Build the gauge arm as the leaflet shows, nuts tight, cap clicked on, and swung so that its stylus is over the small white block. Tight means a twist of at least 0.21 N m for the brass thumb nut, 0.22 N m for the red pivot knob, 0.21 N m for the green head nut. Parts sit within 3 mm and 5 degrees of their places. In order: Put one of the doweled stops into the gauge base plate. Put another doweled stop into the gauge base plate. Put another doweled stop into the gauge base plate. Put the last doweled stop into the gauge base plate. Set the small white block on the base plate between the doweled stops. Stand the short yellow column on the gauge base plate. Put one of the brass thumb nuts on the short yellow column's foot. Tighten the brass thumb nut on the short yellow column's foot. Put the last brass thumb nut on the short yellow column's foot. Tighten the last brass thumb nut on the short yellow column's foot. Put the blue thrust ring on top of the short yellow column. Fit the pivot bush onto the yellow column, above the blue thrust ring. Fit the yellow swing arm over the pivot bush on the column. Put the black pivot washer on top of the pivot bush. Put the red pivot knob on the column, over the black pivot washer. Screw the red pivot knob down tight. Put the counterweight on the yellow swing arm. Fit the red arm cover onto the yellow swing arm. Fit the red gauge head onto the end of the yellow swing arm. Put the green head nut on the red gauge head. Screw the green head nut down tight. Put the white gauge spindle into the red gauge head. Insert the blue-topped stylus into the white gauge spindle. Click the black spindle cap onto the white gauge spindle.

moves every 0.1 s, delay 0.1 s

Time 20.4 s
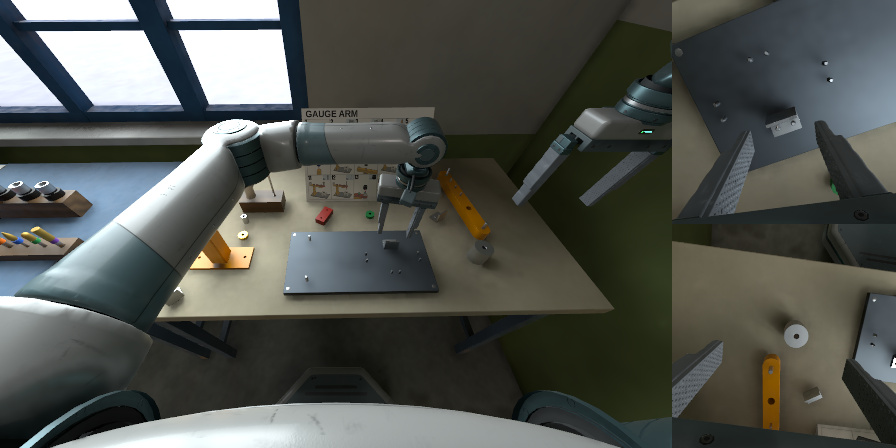C550 R613581333500600500400500500128e662551275 L543623346500600500402500520066e458558342 E500550

hold
Re500498500 Le501496500
R499496499e500495500 L499496499e501493500
R499490499e500490500 L499490499e501488499
R499482499e500484501 L499482499e501484499
R499474499e500476501 L499475499e502477499
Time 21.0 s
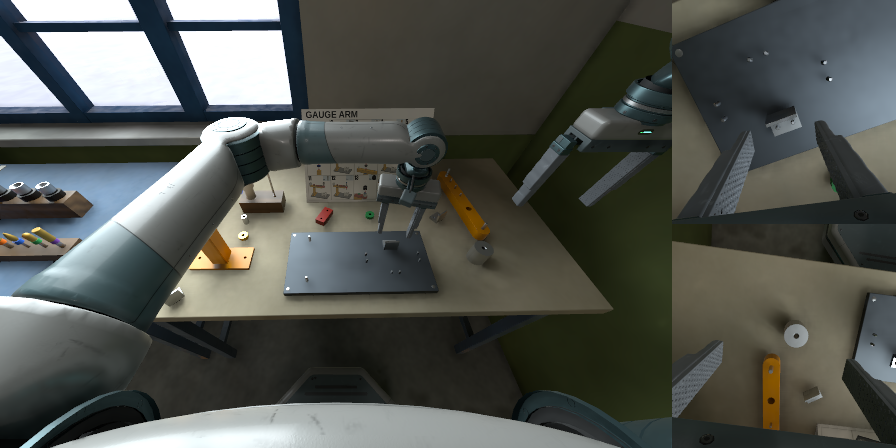C550 R613581333500600500400500500128e662551275 L543623346500600501402500520066e458557342 E500550

R498468499e500470501 L499468499e501470499
R498462499e499467502 L499462499e502466500
R499462499e499468503 L499462499e502467500
R499464498e499470503 L499465499e502469500
R499469499e499473502 L499470499e501472499
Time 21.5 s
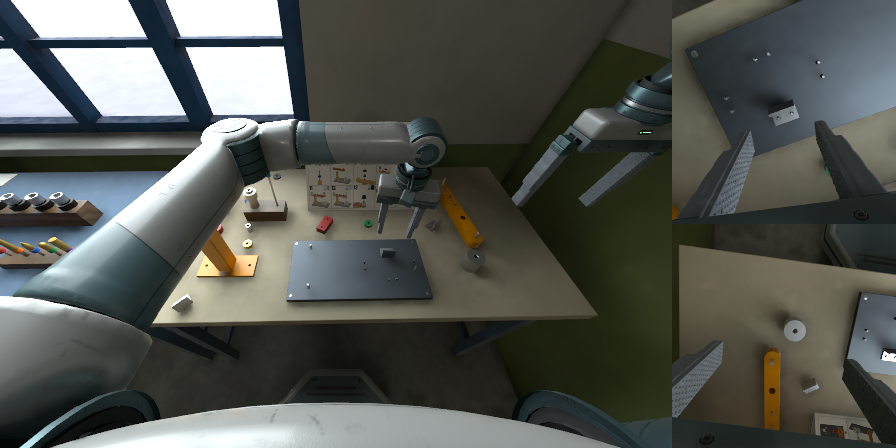C550 R613581333500600500400500500128e662551276 L543622346500600501402500520066e458557342 E500550

R499469499e499472502 L499470499e501471499
R499470499e500471501 L499470498e501471499
R499468499e500470501 L499468498e501470499
R498468498e500470501 L499468498e502470499
R498467498e500470501 L499467499e502470499
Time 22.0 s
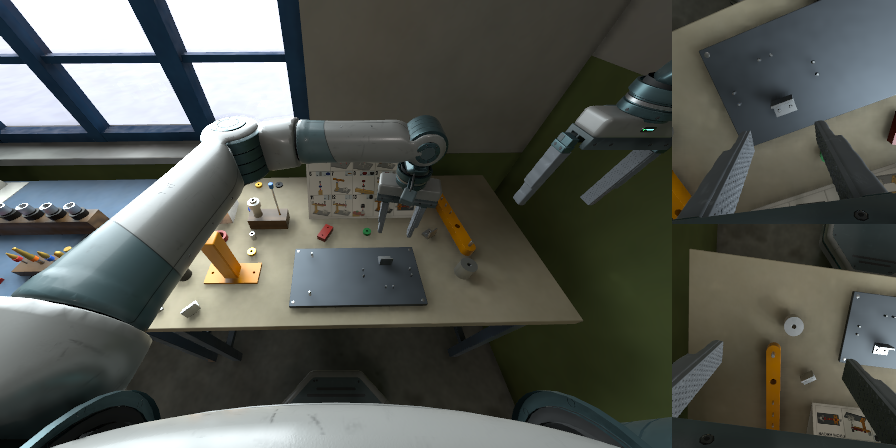C550 R613580333500600500400500500128e662550276 L543622345500600500402500520066e457556341 E500550

R498468498e500470501 L499468499e502470499
R499469499e500470501 L499469499e501470499
R499471499e500470500 L499472499e501472499
R499476499e501473499 L499477499e502476499
R499484499e501481500 L499484499e502485499
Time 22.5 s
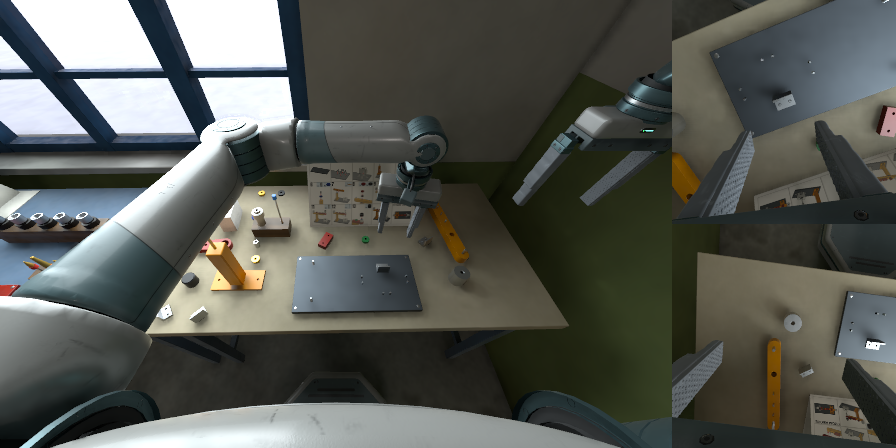C550 R613581333500600500400500500128e662551276 L543622345500600500402500520066e458557341 E500550

Re501490500 Le501491500
R499496499
hold
hold
hold
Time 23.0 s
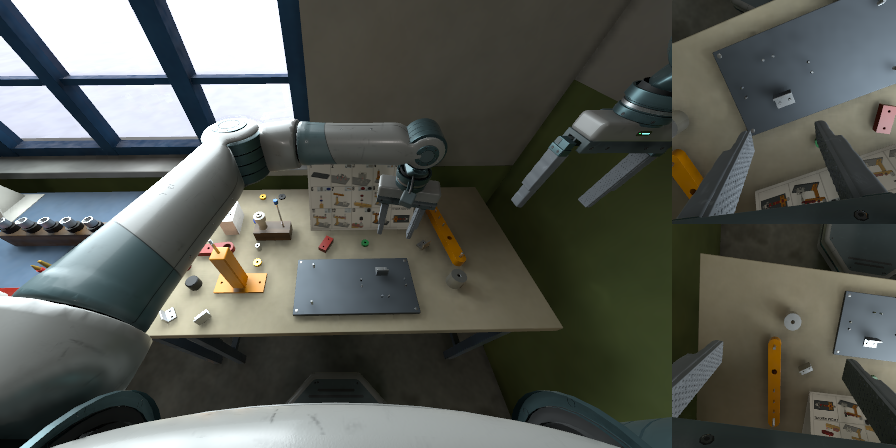C550 R613581333500600500400500500128e662550275 L543623345500600501402500520066e458557341 E500550

hold
L492501497500503500500
L482504494500507500500
L465509490500514500500
L448514486500521500500
L433518482500527500500
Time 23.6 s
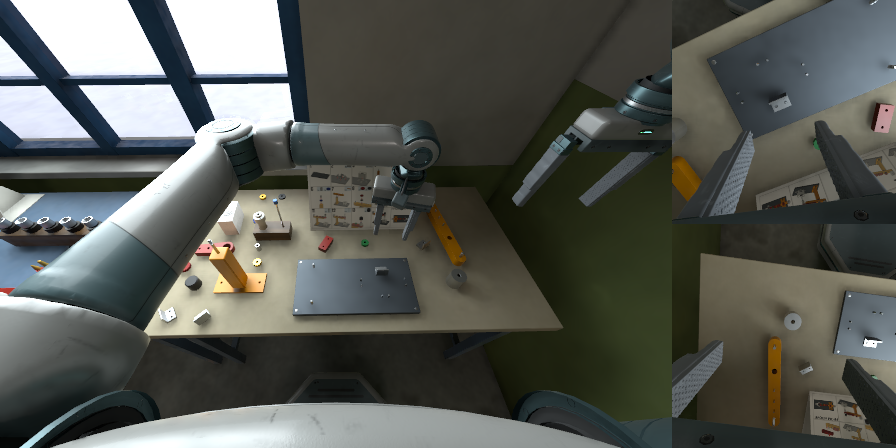C550 R613581333500600500400500500128e662550275 L536624344500600501404500529066e449559342 E500550

L424521480499532500500
L420522478499534500500
L419523477499535500500e422509488
L418523477500535501500e422509483
L418523477500534501500e422507478
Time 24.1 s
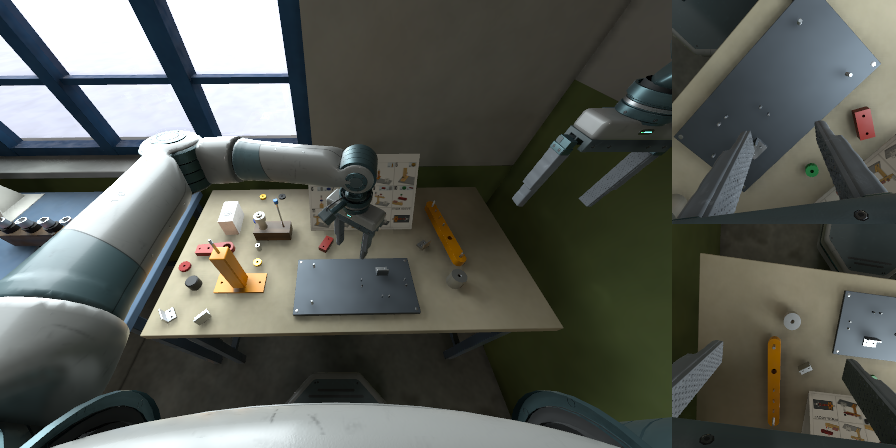C550 R613581333500600500400500500128e662550275 L510632337501600501422500563066e425563340 E500550

L418523476499534501500e422507473
L418523477499534501500e422504468
L418523477499535501500
L418523477500535501500
L418523477500535500500
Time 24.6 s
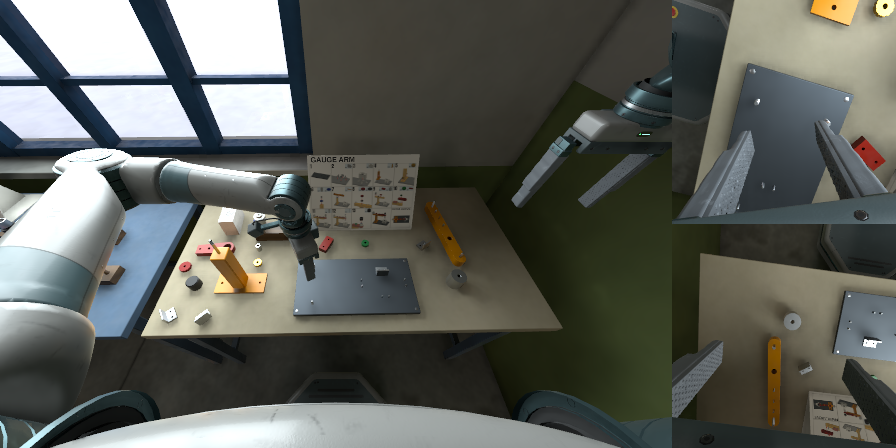C550 R613582333500600500400500500128e663550275 L475643328501600500465500594066e387566326 E500550

L418523477500534500500
L418523477500534500500
L419523477500534501500
L419523477500535501500e440490430
L419523477500535501500
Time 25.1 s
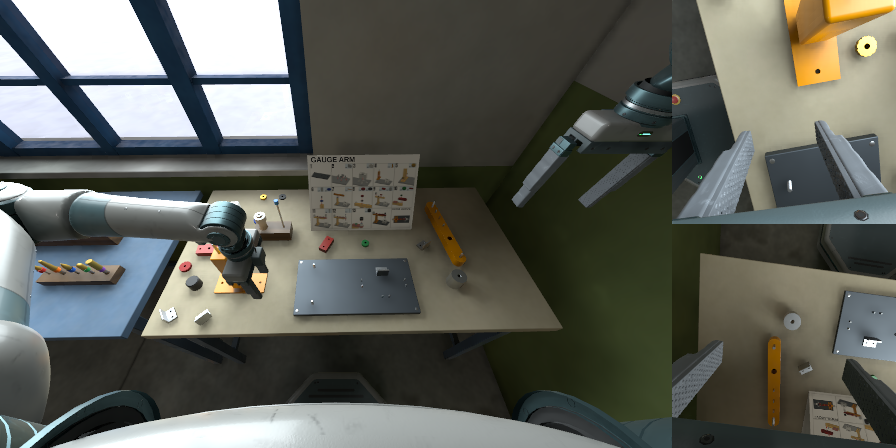C550 R613582333500600500400500500128e663550275 L443653319501600500512500599066e359566300 E500550

L418523478500535501500
L419523478500534500500
L423522478500533500500
L429520480500530500500
L444515484501524501500
